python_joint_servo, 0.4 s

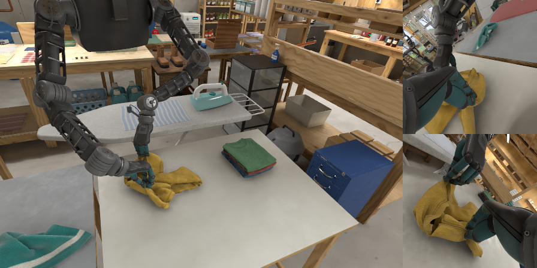R joints 34 21 -30 52 81 -71 -107, 581 -179 65, 21 16 -96, -15 98 13, 0, tips 15 40 125, 21 50 126, 5 48 126, -12 47 122. L joints 52 13 -95 88 23 -50 53, 437 -118 87, 0 -1 -100, -75 67 0, 0, tips 15 -39 125, 21 -50 125, 3 -47 126, -13 -47 122. Torso joints 510. Base. Camera 1173 -431 740, -61 54 -57, 63 77 5
right.servo_j([0.590, 0.361, -0.526, 0.914, 1.411, -1.235, -1.863])
right.gripper.move(0.000)
right.move_thumb(0.015, 0.040, 0.125)
right.move_index(0.021, 0.050, 0.126)
right.move_middle(0.005, 0.048, 0.126)
right.move_ring(-0.012, 0.047, 0.122)
left.servo_j([0.903, 0.234, -1.658, 1.538, 0.396, -0.874, 0.928])
left.gripper.move(0.000)
left.move_thumb(0.015, -0.039, 0.125)
left.move_index(0.021, -0.050, 0.125)
left.move_middle(0.003, -0.047, 0.126)
left.move_ring(-0.013, -0.047, 0.122)
torso.move(0.510)
base.move(0.000, 0.000, 0.000)

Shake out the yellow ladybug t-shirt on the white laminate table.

right.servo_j([0.539, 0.439, -0.531, 1.105, 1.398, -1.180, -1.634])
right.move_thumb(0.021, 0.081, 0.101)
right.move_index(0.018, 0.024, 0.111)
right.move_middle(0.005, 0.034, 0.118)
left.servo_j([0.903, 0.235, -1.658, 1.540, 0.396, -0.874, 0.927])
left.move_thumb(0.021, -0.080, 0.101)
left.move_index(0.018, -0.025, 0.112)
left.move_middle(0.005, -0.034, 0.118)
left.move_ring(-0.013, -0.048, 0.122)
